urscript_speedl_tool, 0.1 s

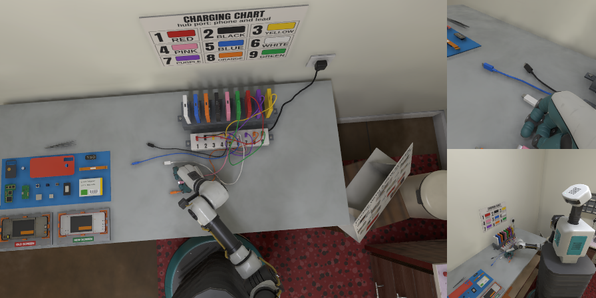R -180 1263 89, -43 88 -19, -44 -3 90, 7, tips 18 31 106, 18 63 108, 7 43 74, -10 41 65, -21 39 60. Base. Camera 2091, -1 99 17, 100 1 0

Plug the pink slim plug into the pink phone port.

speedl(in_tool([-0.031, -0.011, -0.026, -0.13, -0.24, 0.27]), a=5)
rq_move(235)
set_thumb([0.000, 0.000, 0.000])
set_index([0.000, 0.000, 0.000])
set_middle([0.000, 0.000, 0.000])
set_ring([0.000, 0.000, 0.000])
set_little([0.000, 0.000, 0.000])
set_base([0.000, 0.000, 0.00])
